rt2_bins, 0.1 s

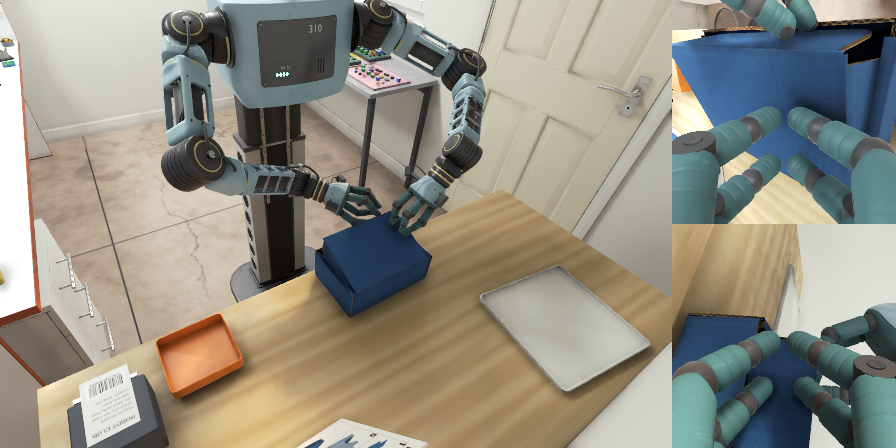R 362 94 891, 67 70 -24, 17 18 97, 3, tips 19 -10 131, 19 10 131, -19 15 132, -19 -16 133. L 456 104 916, 0 -64 -77, -4 77 -64, 3, tips 19 10 131, 19 -10 131, -19 -10 131, -19 10 131. Base. Camera 951 -404 1513, -63 41 -66, 50 86 5

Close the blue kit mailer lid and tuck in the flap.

0 124 114 132 119 134 135 247 128 128 128 128 128 128 128 124 127 128 129 128 127 128 125 128 128 128 234 128 128 128 128 128 128 128 128 128 128 128 128 128 128 128
